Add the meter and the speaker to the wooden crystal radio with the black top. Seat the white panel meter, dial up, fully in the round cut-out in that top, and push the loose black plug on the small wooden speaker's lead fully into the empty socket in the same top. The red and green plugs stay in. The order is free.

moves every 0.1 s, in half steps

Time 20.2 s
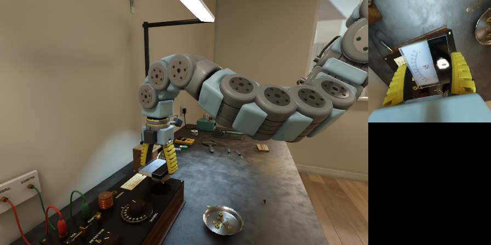C514 R481570381500600500590500456075e526513349

B509480535
B506486525
B504492514
hold
hold
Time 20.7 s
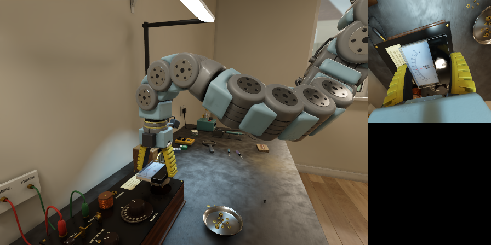C514 R480570376500600500593500464075e528513347

hold
hold
R503504495
R506510492501498502500
R506516494
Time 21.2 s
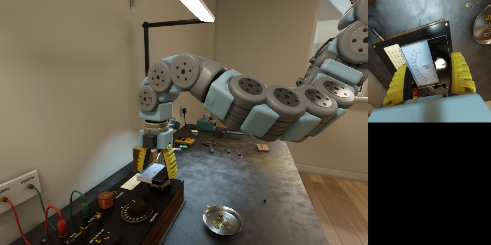C514 R481571375499600500594501465075e529514346

R501520497
R498522501
R500520500
R500516500
R498510501
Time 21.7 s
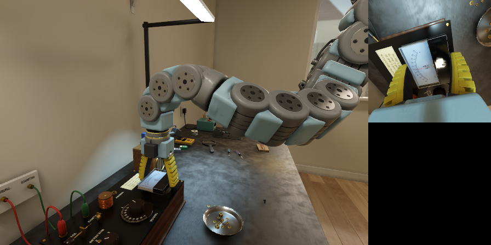C514 R481577375500600500594500465075e531517347

R498504501
R500502500
R500500500
hold
hold
R500502500
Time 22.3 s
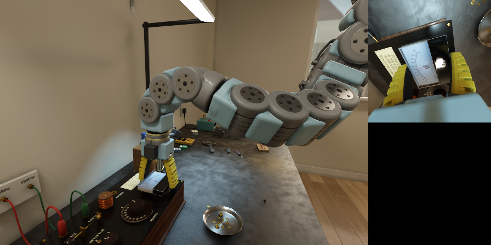C514 R481577375499600500594501465075e531518347

R500504500
R500504500
R500506500
R500508500
R500510500
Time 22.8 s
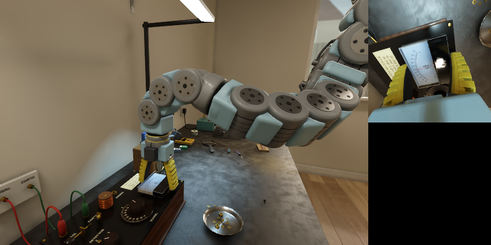C514 R481579375499600500594501465075e531519347

R500510500
R500510500
hold
hold
R502502499500500500516
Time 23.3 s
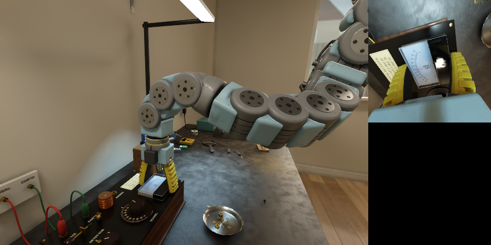C514 R481581375499600500594501465075e531520348

hold
hold
hold
R500498500
R500486500
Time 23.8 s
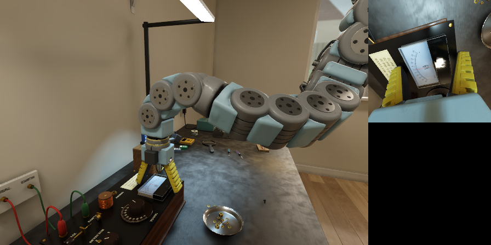C514 R481581375500600500594501465092e531520347

R497472503
R486462515500496500500
R470460532500490500500
R449472558500484500500
R438492576499478498460
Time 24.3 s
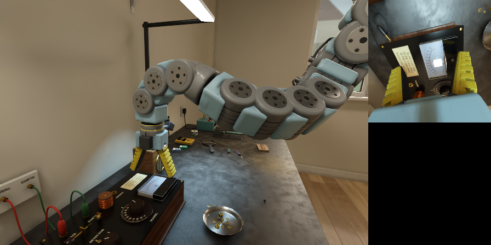C514 R475573382500600501596501472092e525515355

R434498585500478500460
R434498583499478503460
R441500573499482503460
R449502566499486503460
R454506556497486503500
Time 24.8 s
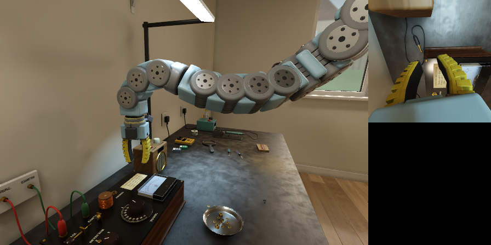C514 R458573403502600501600499490025e512509387

R462530545497490503500
R471558534499492504500
R484576517
R495582504
R499570496499500503500
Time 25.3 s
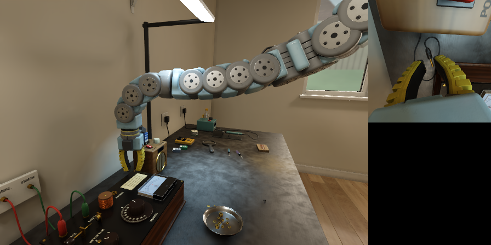C514 R453589411501600500600499496020e506508402

R497548499
R496526501
R501512497
hold
hold
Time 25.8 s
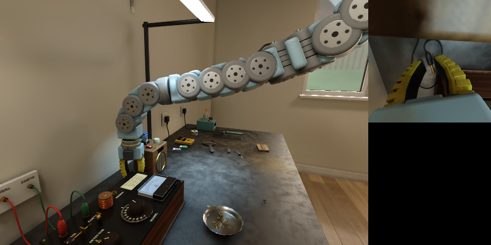C514 R452596411500600500600500496020e505510403

hold
hold
hold
R499502498
hold
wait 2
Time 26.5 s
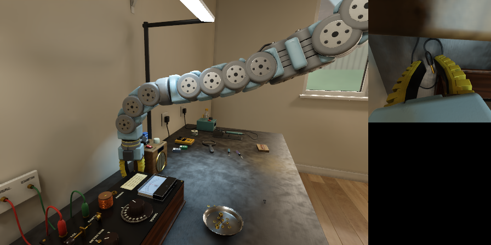C514 R452596411500600500600500496020e505510403

R500504500
R500510500
R500516500
R503520501
R500522500
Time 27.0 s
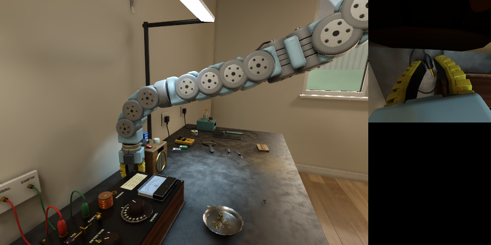C514 R453600411501600500600499496020e504511403

R498520501501498502500
R498514501
R501512502
hold
R503508501500500500490
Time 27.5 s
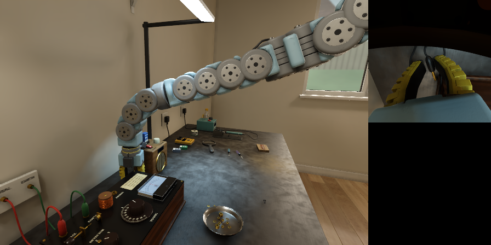C514 R452602411500600500600500497021e502511402

R503508501500500500490
R503510501501500502490
R503508501501500502493
R501508502500500500494
R501508502500500500495
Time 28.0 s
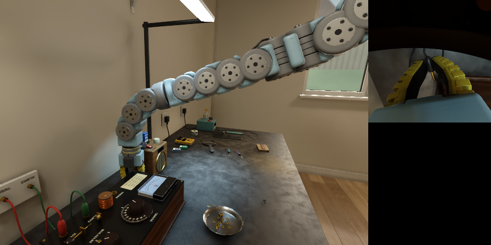C514 R452602411501600500600499497011e502511402

R500508500501500502495
hold
hold
hold
Re505516494
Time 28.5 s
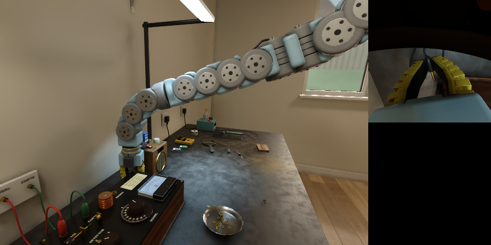C514 R452602411500600500600500497011e502511402

Re509530489
Re510530486
Re509526487
Re505522488
hold
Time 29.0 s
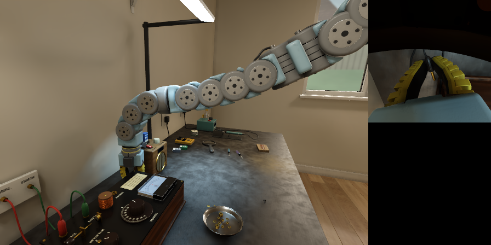C514 R452602411500600500600500497011e504518399

Re501512491
hold
R504510499e500510494
Re500510494
hold
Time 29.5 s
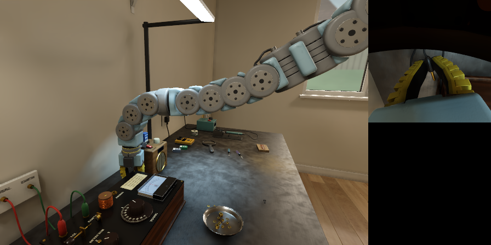C514 R452602411500600500600500497011e505520397

Re496502493
R504510501
hold
Re493496492
hold
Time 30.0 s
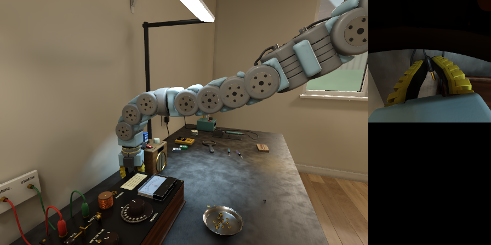C514 R452602411500600500600500497011e504520395

Re491490490
hold
Re487484491
Re482476491
R504498501
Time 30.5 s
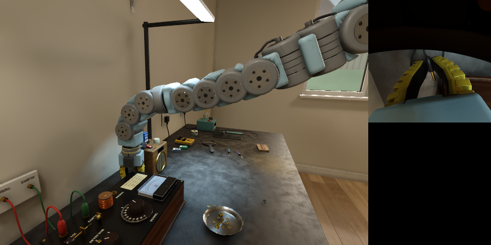C514 R452602411500600500600500497010e502516393

R504478501
R502452499e511492495
R497434499
R499424498
R501418504
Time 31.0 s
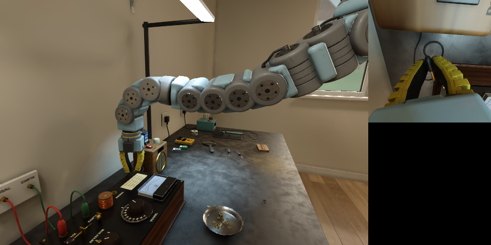C514 R452585411499600501600501497010e507515393

R498420494502494499500e506468500
R497434482507480502500e505472484
R494452468512464505500e513486473
R497474463516456504500e517498466
R494486460518452505500e523508466
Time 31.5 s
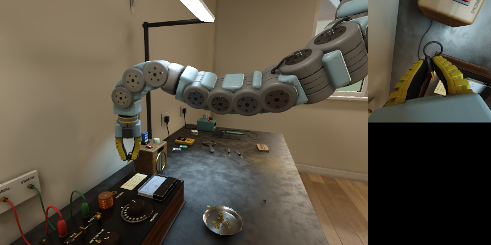C514 R451571404493599510596504526010e511510389

R493490458519450507500e527514473
R496492461519452509500
R491492459518452511500
R494498460516452512500
R493498458515452514500
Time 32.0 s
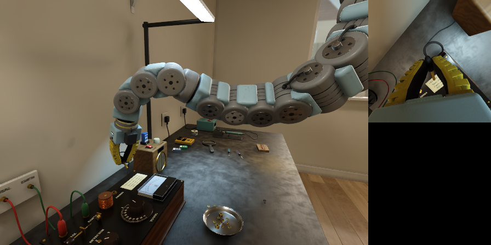C514 R449569393476595521574504568010e519517385

R493500458516452518500
R493502456515454521500
R492504454511456524500
R492504454511456528500
R493506456509456531500
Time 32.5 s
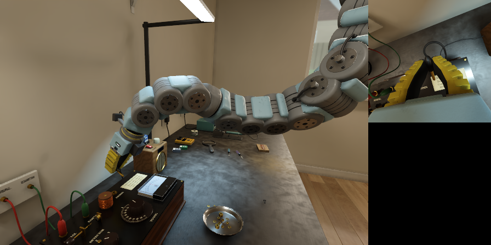C514 R446569380448583517537504593010e532526387

R493508456508456531500
R493506456508456531500
R494504454506456532500
R495506462505462530500
R495506470503470524500
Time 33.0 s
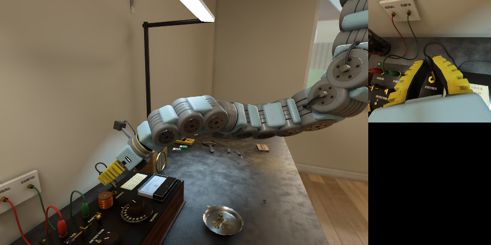C514 R444571369425566499499501600010e544535393

R498504480503480516500
R500502492500490508500
R502500499
R499498503499500503500
hold
